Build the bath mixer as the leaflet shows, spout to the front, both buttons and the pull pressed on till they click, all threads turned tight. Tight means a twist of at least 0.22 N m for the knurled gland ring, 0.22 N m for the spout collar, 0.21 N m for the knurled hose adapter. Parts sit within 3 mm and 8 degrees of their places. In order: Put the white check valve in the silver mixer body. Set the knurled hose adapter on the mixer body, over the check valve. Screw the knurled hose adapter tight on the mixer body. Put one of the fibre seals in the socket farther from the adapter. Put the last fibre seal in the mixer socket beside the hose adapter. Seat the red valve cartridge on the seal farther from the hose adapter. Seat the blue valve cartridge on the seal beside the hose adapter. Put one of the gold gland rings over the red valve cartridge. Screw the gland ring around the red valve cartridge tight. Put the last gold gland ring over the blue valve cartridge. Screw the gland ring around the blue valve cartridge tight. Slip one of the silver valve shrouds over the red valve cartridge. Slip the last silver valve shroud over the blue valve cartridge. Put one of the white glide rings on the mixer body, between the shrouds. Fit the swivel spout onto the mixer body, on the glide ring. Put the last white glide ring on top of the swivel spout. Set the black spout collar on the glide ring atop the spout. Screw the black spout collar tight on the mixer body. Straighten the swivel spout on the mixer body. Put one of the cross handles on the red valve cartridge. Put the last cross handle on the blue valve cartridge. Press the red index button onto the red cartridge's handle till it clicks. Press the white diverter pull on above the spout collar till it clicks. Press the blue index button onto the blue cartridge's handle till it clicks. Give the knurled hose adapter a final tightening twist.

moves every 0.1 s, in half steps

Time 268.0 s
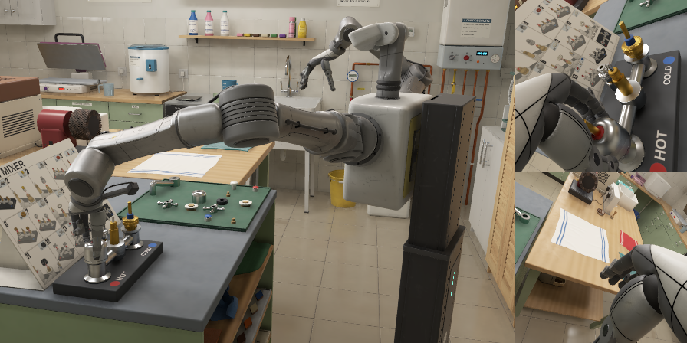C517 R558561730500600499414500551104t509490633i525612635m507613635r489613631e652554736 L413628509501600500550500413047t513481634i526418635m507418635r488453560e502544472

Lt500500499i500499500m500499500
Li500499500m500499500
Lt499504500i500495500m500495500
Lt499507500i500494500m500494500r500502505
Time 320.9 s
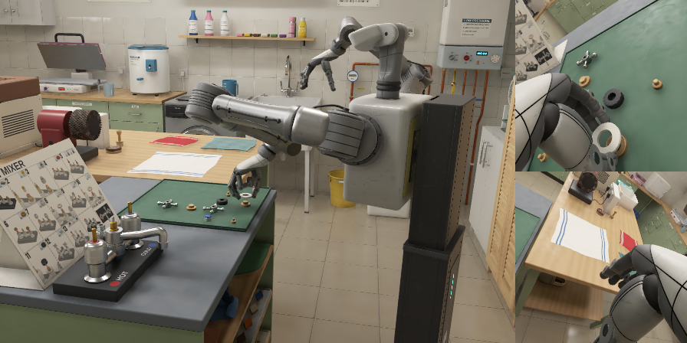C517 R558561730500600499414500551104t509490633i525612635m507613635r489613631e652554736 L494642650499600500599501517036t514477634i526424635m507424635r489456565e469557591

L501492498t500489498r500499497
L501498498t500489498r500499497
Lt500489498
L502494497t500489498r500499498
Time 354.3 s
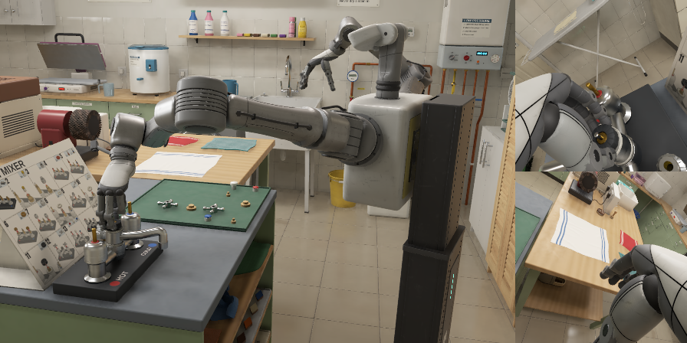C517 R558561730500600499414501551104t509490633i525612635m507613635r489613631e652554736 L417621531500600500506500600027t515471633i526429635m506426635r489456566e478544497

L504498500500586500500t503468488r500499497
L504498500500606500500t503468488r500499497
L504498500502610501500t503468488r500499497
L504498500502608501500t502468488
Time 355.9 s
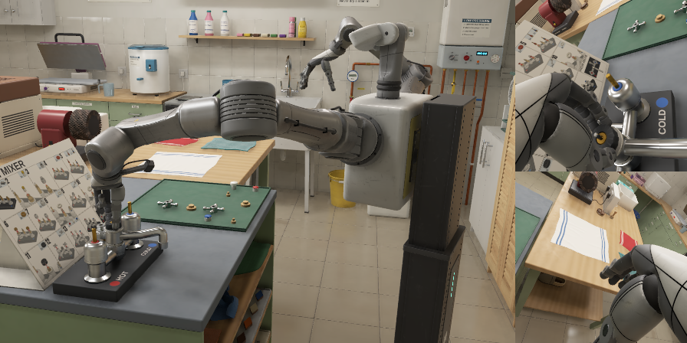C517 R558561730500600499414500551104t509490633i525612635m507613635r489613631e652554736 L419621531500600500535500406027t515471633i527430635m507426635r489453560e502542473

L503498499498598499500t502468488
L503498499500608500500t502468488
L503498499499610497500t502467488e412518580
L501498498499610497500t502467488i497514495m499517493
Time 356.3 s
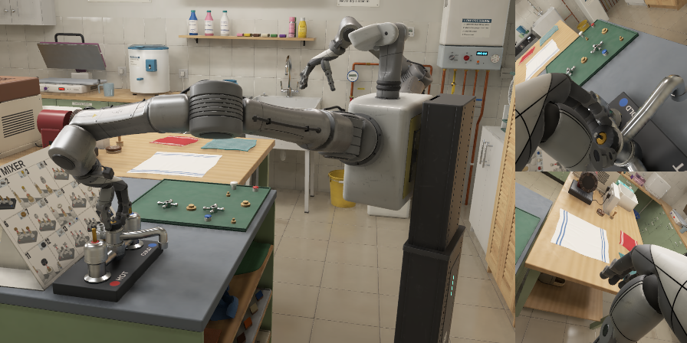C517 R557561730500600500414500551104t509490633i525612635m507613635r489613631e652554736 L418621530499600500459500409027t515471634i527430635m507426635r489453560e486544486

L502498501498610499500t502467488
L502498501497610498500t502467488e436520587
L502498501496610500500t502467488
L502496501496590500500t500483495i498507498m500509497
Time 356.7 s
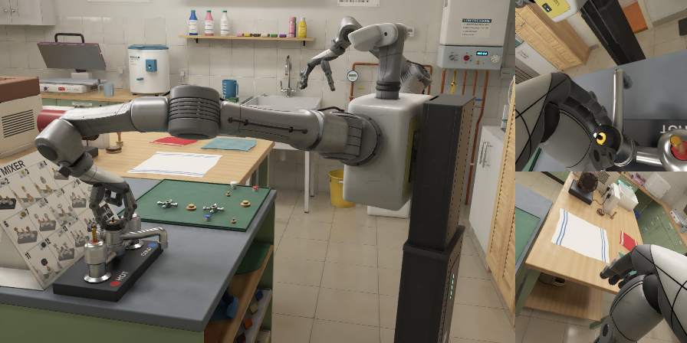C517 R557561730500600499414500551104t509490633i525612635m507613635r489613631e652554736 L418621530499600501406500466027t515471634i526430635m506426635r489453560e474548502

L503496502497554498500t500501500i501500500m501500500
L503498502497526498500i500499500m500499500
hold
Lt500499500i499499500m500499500
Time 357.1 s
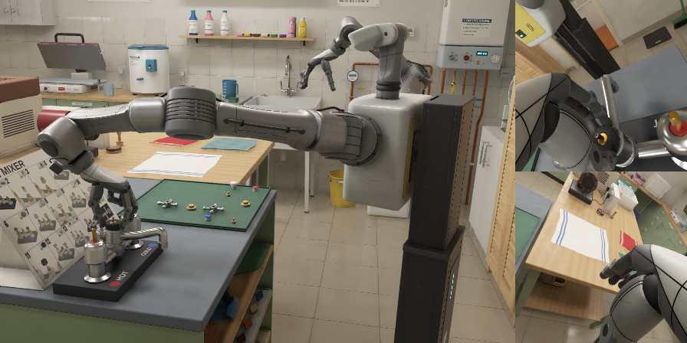C517 R558561730500600499414500551104t509490633i525612635m507613635r489613631e652554736 L418621531500600501402500483032t514475634i527428635m506425635r489453560e471549505

Lt500499500i500499500m500498500
Lt500503499i500495500m500495500
Lt499505499i499492500m500494500r500502505
Lt499505500i499493500m500497500
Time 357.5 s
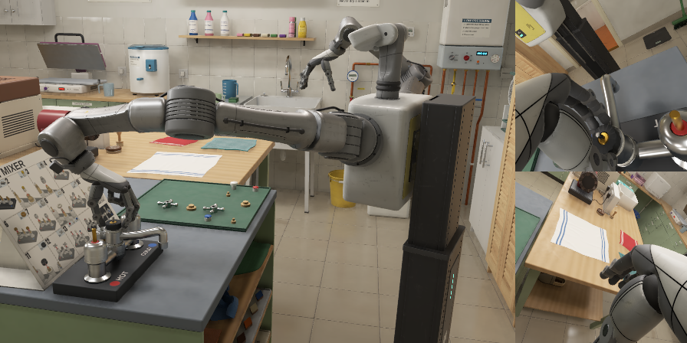C517 R558561730500600499414500551104t509490633i525612635m507613635r489613631e652554736 L418621531500600500402500483039t514477633i526423635m506421635r489454561e471549506

L502496497500498500500t500502500i499497500r500501506
L504498498500464500500t500499501r500501506e504494493
L504498498499420502500r500501505
L504498498499396502500
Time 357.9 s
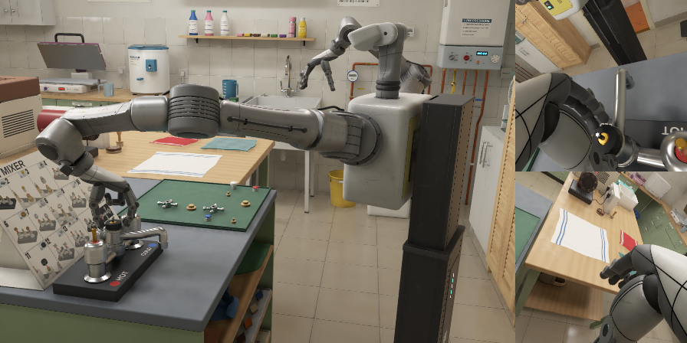C517 R558561730500600499414501551104t509490633i525612635m507613635r489613631e652554736 L418621531500600499415499447042t514479634i525420635m506420635r489456570e473548502

L505498499502390501500r500501502e550482432
L504496500503388499500
L504496500502388501500
L504498500502388501500
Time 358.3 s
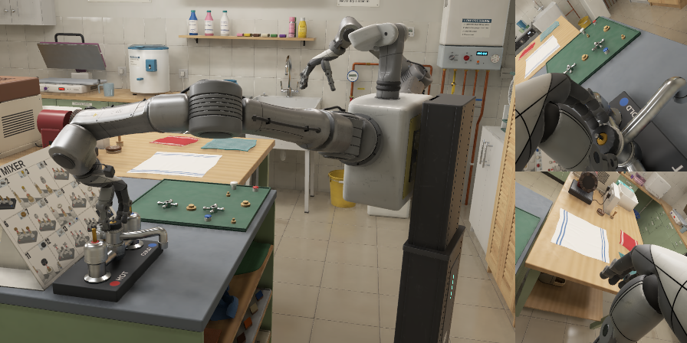C517 R558561730500600499414501551104t509490633i525612635m507613635r489613631e652554736 L418621531500600498480499402042t514478634i525420635m506420635r489457571e486544486

L503498499502390501500
L503498499502400501500
L503498502501410503500
L502498504501418503500
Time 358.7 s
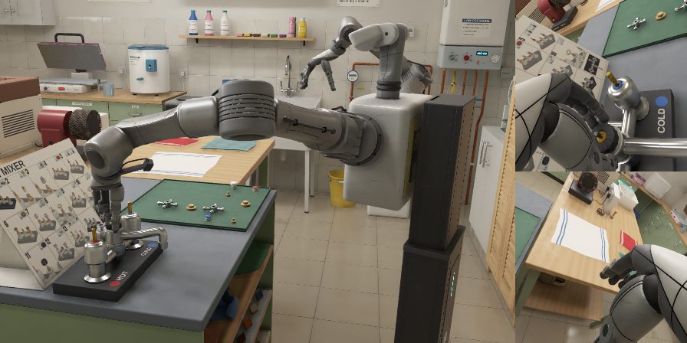C517 R558561730500600499414501551104t509490633i525612635m507613635r489613631e652554736 L418621531502600498550498413042t514478634i525420635m506420635r489457571e501542474

L502496504502424504500
L502496504502428504500
L502498504501428503500
L502498504501424503500
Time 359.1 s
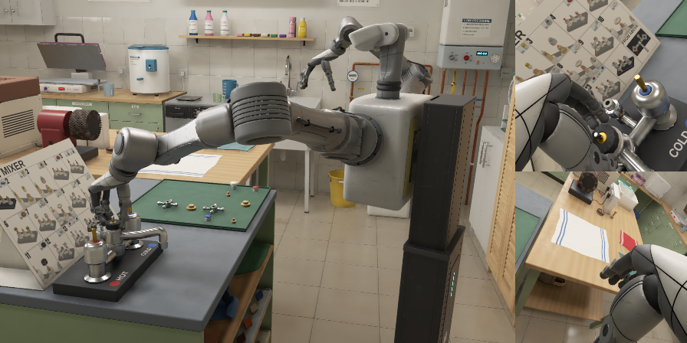C517 R558561730500600499414500551104t509490633i525612635m507613635r489613631e652554736 L418621531502600499588498452042t514478634i525420635m506420635r489457571e507543469

L502498501501422503500
L500498500501416503500
L499498502501404503500
L499500502499394502500e437502542
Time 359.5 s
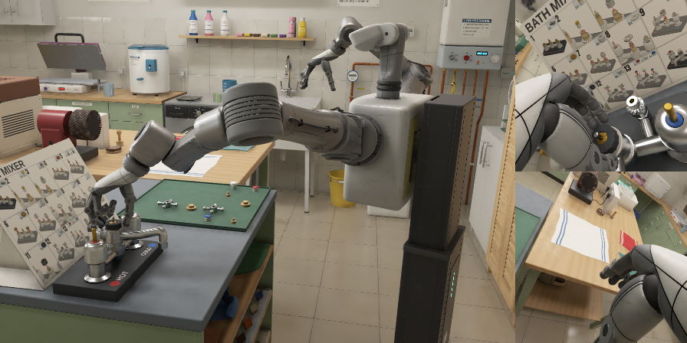C517 R558561730500600499414500551104t509490633i525612635m507613635r489613631e652554736 L418621532500600501599500517042t514478634i525420635m506420635r489457571e504543471

L498500499500390500500
L498496499498390499500e422492567
L501498498497392498500
L503496499497390498500t501497500i500502500m500503500
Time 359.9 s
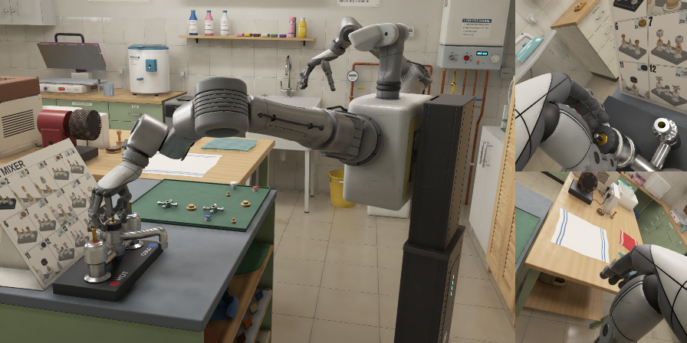C517 R558561730500600499414500551104t509490633i525612635m507613635r489613631e652554736 L417621531499600501556499583042t514478634i525420635m506420635r489457571e489543484

L504500498497390498500t501495500i500504500m500505500
L504500498497406498500t501495500e445498572
L503498499499442497500t500500499i500504500m500505500
L503496499499474497500t500501500i500504500m500505500
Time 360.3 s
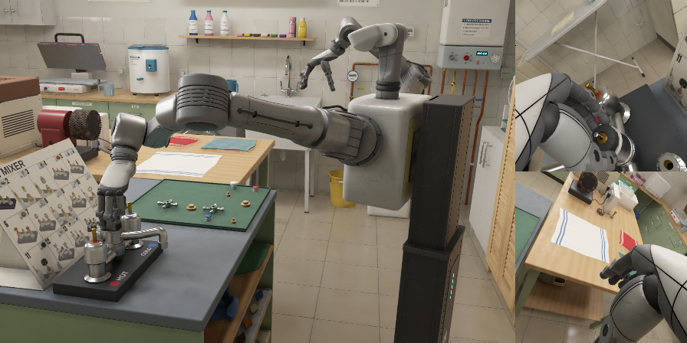C517 R557561730500600499414501551104t509490633i525612635m507613635r489613631e652554736 L417621531499600501502499600034t514475634i525425635m506425636r489457571e479542496

Lt500501500i500504500m501500500
L504500500498498499500i500504500
Li500504500
Lt501491498i500503499m499506498r500500499
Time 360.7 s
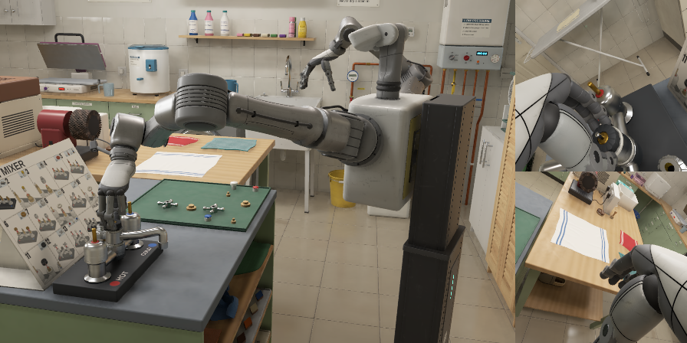C517 R558561730500600499414500551104t509490633i525612635m507613635r489613631e652554736 L417621531500600500500500600033t514476634i526428635m507425636r489457571e478542498

Lt502481496i499507498m499511497r500500497
Lt503472491i498513496m499515495
Lt502476493i498512497m500513496r500500497
L501498498502504501500t501478494i498511497r500500497
